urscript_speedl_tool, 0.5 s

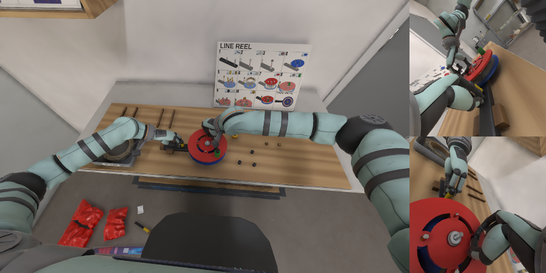R 13 518 363, -1 100 4, -65 -3 76, 4, tips 15 26 91, 15 47 92, 5 38 53. L -126 547 330, 28 96 6, -94 29 -17, 0, tips 13 -43 102, 18 -47 106, 3 -41 103. Base. Camera 587, -1 83 56, 100 1 0

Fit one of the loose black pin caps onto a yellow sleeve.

speedl(in_tool([0.002, -0.001, -0.005, -0.01, -0.02, 0.00]), a=5) # right
rq_move(255) # right
set_thumb([0.000, 0.000, 0.000]) # right
set_index([0.000, 0.000, 0.000]) # right
set_middle([0.000, 0.000, 0.000]) # right
speedl(in_tool([0.000, 0.000, 0.000, 0.00, 0.00, 0.00]), a=5) # left
rq_move(255) # left
set_thumb([0.000, 0.000, 0.000]) # left
set_index([0.000, 0.000, 0.000]) # left
set_middle([0.000, 0.000, 0.000]) # left
set_base([0.000, 0.000, 0.000])
